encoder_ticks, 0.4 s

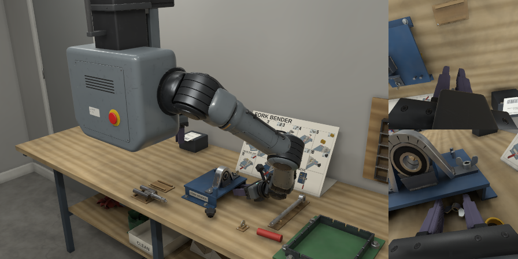R joints 50 29 -102 57 -2 44 -134, 507 -53 15, 8 92 -37, 100 -9 0, 37. L joints 96 44 -113 105 -70 -1 -52, 463 244 187, 0 0 -100, 37 93 -1, 16. Torso joints 567. Base. Camera -702 -908 818, 70 63 -34, 67 -75 -3
2622,2377,885,2698,2022,2543,519,37,3135,2547,762,3238,1249,2042,1456,16,567,0,0,2048

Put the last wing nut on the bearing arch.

2618,2448,874,2751,2032,2561,502,32,3135,2547,762,3240,1249,2041,1457,16,567,0,0,2048
